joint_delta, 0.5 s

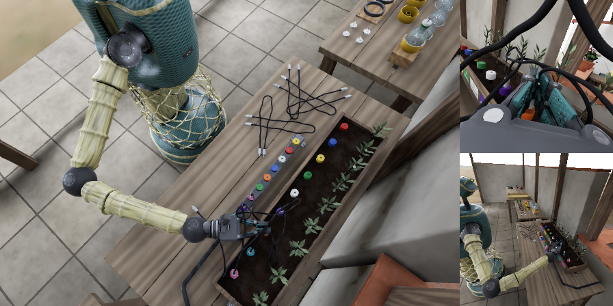R joints 46 68 135 93 154 19 -78, 896 -446 158, 80 60 0, 60 -80 0, 6. Torso joints 524. Camera 931 -605 1100, -28 30 -91, 81 59 -5

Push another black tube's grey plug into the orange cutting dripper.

R497494501495499501496494
